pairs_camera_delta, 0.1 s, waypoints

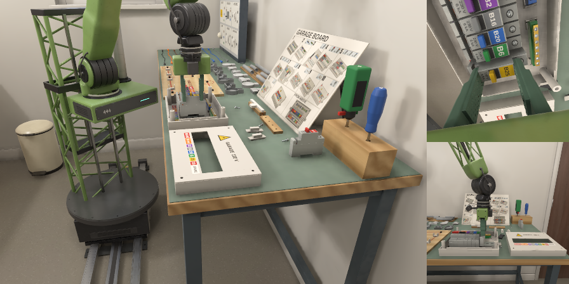R -67 -136 952, 0 90 44, 98 -8 16, 44. Base. Camera 377, 0 -90 -45

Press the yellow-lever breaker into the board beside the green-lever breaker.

position x=-2 y=+11 z=+9 rotation rx=+0.0 ry=+0.0 rz=-0.1 grip=-8 | base forward=+0 left=+0 turn_left=+0.0
